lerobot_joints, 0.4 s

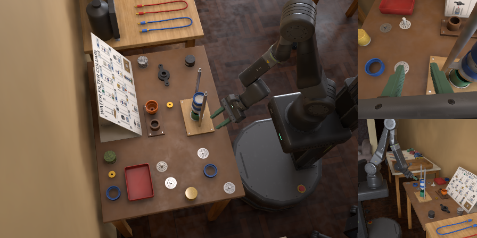R joints 25 36 124 126 33 21, 453 -33 169, 72 15 -68, 21 -98 1, 42. Torso joints 458. Base. Camera 768 539 1499, -11 -42 -90, -98 19 3
{"j1.pos": 25.0, "j2.pos": 36.1, "j3.pos": 124.0, "j4.pos": 126.2, "j5.pos": 32.9, "j6.pos": 21.3, "grip.pos": 38, "t1.pos": 457.7, "forward.pos": 0.0, "left.pos": 0.0, "turn_left.pos": 0.0}

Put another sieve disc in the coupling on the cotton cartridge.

{"j1.pos": 17.0, "j2.pos": 52.4, "j3.pos": 119.6, "j4.pos": 139.8, "j5.pos": 40.8, "j6.pos": 6.7, "grip.pos": 38, "t1.pos": 457.7, "forward.pos": 0.2, "left.pos": 0.0, "turn_left.pos": 0.0}
